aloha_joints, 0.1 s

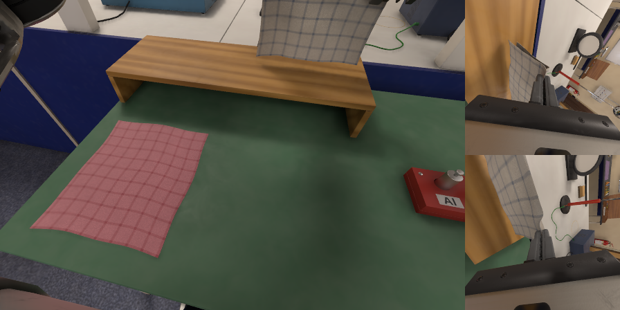R joints 112 33 -99 78 -105 63 -39, 660 -171 267, 72 4 -69, 69 -3 72, 2. L joints 105 14 -88 65 72 -64 -42, 669 29 266, 70 -19 -69, 70 -5 72, 2. Torso joints 322. Base. Head 11 51. Camera 115 14 390, 62 12 -77, 18 -98 0
[1.827, 0.251, -1.534, 1.128, 1.257, -1.118, -0.730, 0.02, 1.955, 0.569, -1.729, 1.353, -1.832, 1.100, -0.675, 0.02, 0.322, 0.000, 0.000, 0.000, 0.184, 0.883]

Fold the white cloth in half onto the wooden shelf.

[1.765, 0.143, -1.516, 0.880, 1.211, -0.960, -0.850, 0.00, 1.880, 0.491, -1.721, 1.151, -1.885, 0.948, -0.768, 0.00, 0.322, 0.000, 0.000, 0.000, 0.183, 0.883]
